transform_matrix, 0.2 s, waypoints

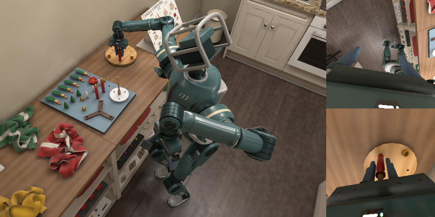R 179 -653 87, 0 0 -100, 74 -67 0, 29. L 333 303 449, 0 0 -100, 0 -100 0, 110. Base. Camera 581 668 1232, -32 -54 -78, -90 43 8
right matrix: 0.672 0.740 -0.004 0.179 0.740 -0.672 0.000 -0.653 -0.003 -0.003 -1.000 0.087; gripper: 0.029
left matrix: 1.000 0.001 0.000 0.333 0.001 -1.000 0.000 0.303 0.000 0.000 -1.000 0.449; gripper: 0.110
base: 0.000 0.000 0.000

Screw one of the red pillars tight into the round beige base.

right matrix: 0.266 0.964 0.002 0.179 0.964 -0.266 0.003 -0.653 0.004 0.001 -1.000 0.087
left matrix: 1.000 0.001 0.000 0.333 0.001 -1.000 0.000 0.303 0.000 0.000 -1.000 0.448
